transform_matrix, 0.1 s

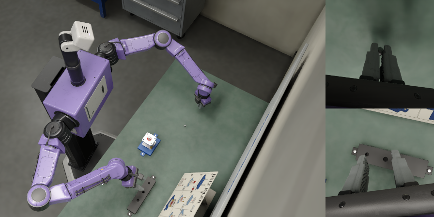R 474 -244 135, 51 14 -85, 26 -97 0, 41. L 588 345 41, 0 0 -100, 81 -58 0, 9. Base. Camera 706 -690 1775, -16 47 -87, 92 38 4
right matrix: 0.819 0.256 0.513 0.474 0.217 -0.967 0.136 -0.244 0.531 0.000 -0.848 0.135; gripper: 0.041
left matrix: 0.584 0.812 0.002 0.588 0.812 -0.584 0.004 0.345 0.005 -0.001 -1.000 0.041; gripper: 0.009
base: 0.000 0.000 0.000

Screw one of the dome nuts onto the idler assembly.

right matrix: 0.819 0.256 0.513 0.473 0.217 -0.967 0.136 -0.245 0.531 0.000 -0.847 0.136
left matrix: 0.569 0.822 -0.001 0.553 0.822 -0.569 -0.004 0.293 -0.003 0.002 -1.000 0.059; gripper: 0.000
